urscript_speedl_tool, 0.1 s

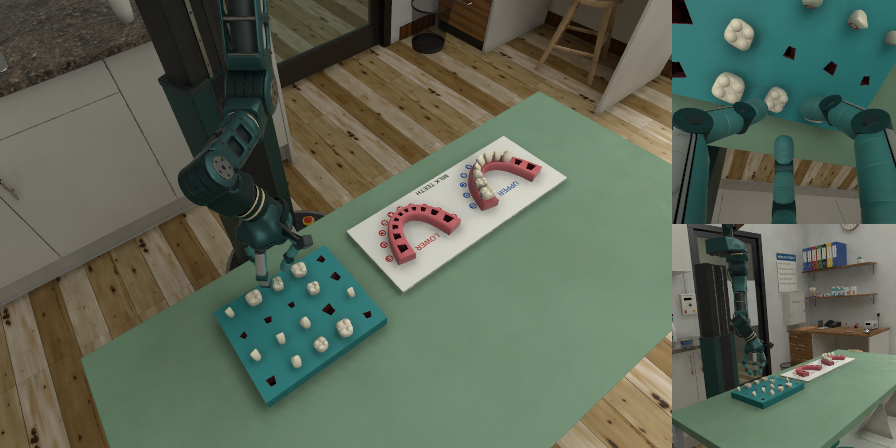R -169 689 440, -5 98 -18, -90 -12 -42, 34, tips 0 -25 152, 22 13 152, -22 13 152. Base. Camera 776, -5 78 62, 100 7 0

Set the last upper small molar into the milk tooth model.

speedl(in_tool([-0.004, 0.004, 0.067, 0.45, -0.44, 0.01]), a=5)
rq_move(196)
set_thumb([0.000, 0.000, 0.000])
set_index([0.000, 0.000, 0.000])
set_middle([0.000, 0.000, 0.000])
set_base([0.000, 0.000, 0.00])
